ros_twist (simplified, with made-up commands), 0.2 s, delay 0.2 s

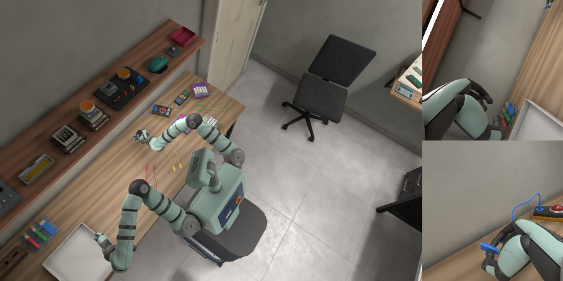R 728 -39 50, 67 49 -56, 59 -81 0, 0, tips 15 30 90, 16 45 92, 5 37 53. L 394 513 241, 38 24 -89, -92 23 -33, 14, tips 14 -21 90, 14 -58 91, 5 -36 62. Base. Camera 36 417 1533, 18 -44 -88, -82 -57 12

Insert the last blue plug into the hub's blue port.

right_twist: {linear: {x: -0.008, y: -0.146, z: 0.100}, angular: {x: -0.63, y: 0.28, z: 0.19}}
right_gripper: {position: 0.000}
right_thumb: {thumb_x: 0.000, thumb_y: 0.000, thumb_z: 0.000}
right_index: {index_x: 0.000, index_y: 0.000, index_z: 0.000}
right_middle: {middle_x: 0.000, middle_y: 0.000, middle_z: 0.000}
left_twist: {linear: {x: -0.002, y: -0.001, z: 0.001}, angular: {x: 0.00, y: 0.00, z: 0.00}}
left_gripper: {position: 0.014}
left_thumb: {thumb_x: 0.000, thumb_y: 0.000, thumb_z: 0.000}
left_index: {index_x: 0.000, index_y: 0.000, index_z: 0.000}
left_middle: {middle_x: 0.000, middle_y: 0.000, middle_z: 0.000}
cmd_vel: {linear: {x: 0.000, y: 0.000}, angular: {z: 0.00}}
